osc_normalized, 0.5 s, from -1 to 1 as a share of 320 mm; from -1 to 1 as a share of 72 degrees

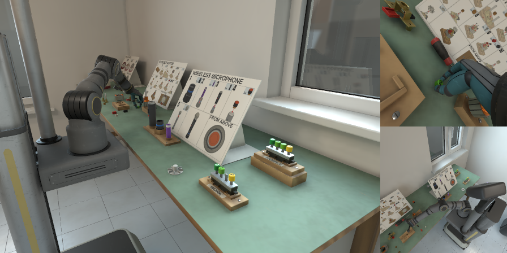R 439 499 14, 5 1 -100, 98 20 5, 5, tips 13 27 105, 13 52 106, 5 37 61. Base. Camera -59 -885 379, 50 80 -33, 84 -54 -1

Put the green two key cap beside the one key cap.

[0.017, -0.027, 0.110, 0.000, 0.000, 0.000, 1.00, 0.001, 0.003, 0.000, 0.000, 0.000, 0.000, 0.000, 0.000, -0.007, 0.000, 0.000, 0.000]
